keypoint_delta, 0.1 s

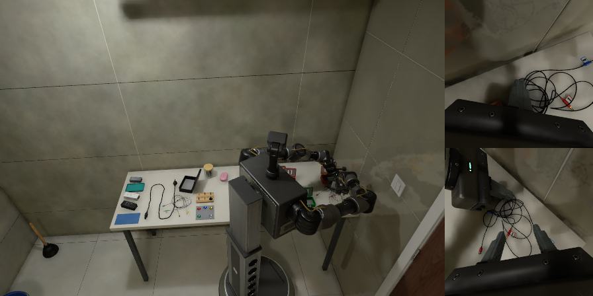R 742 1443 1329, 24 87 42, 87 0 -50, 57. L 788 1502 1439, 43 86 -29, -55 0 -83, 0. Base. Camera 2318, -2 61 79, 100 4 0

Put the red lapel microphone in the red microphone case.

R504517510541493495482493524 L500501500500499500500499500 B500500500
